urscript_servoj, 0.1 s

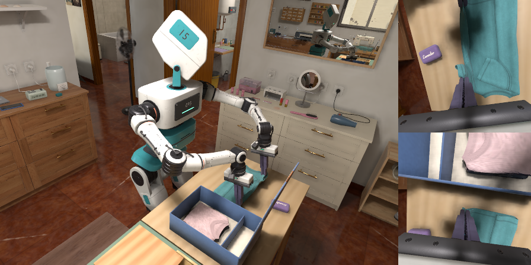R joints 78 21 -92 85 -110 79 -23, 532 -75 40, 18 0 -98, -98 1 -18, 3. L joints 74 32 -77 88 68 -87 -37, 555 155 88, 19 -1 -98, -98 2 -19, 2. Torso joints 352. Base. Camera 839 -940 924, -47 73 -50, 82 58 6
servoj([1.3600, 0.3725, -1.5972, 1.4847, -1.9267, 1.3743, -0.4060]) # right
rq_move(249) # right
servoj([1.2985, 0.5557, -1.3510, 1.5376, 1.1827, -1.5168, -0.6409]) # left
rq_move(251) # left
set_torso([0.352])
set_base([0.000, 0.000, 0.0000])

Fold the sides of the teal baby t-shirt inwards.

servoj([1.3606, 0.4018, -1.6154, 1.5762, -1.9957, 1.3616, -0.3294]) # right
rq_move(254) # right
servoj([1.2910, 0.6237, -1.3600, 1.6936, 1.1496, -1.5091, -0.5513]) # left
rq_move(253) # left
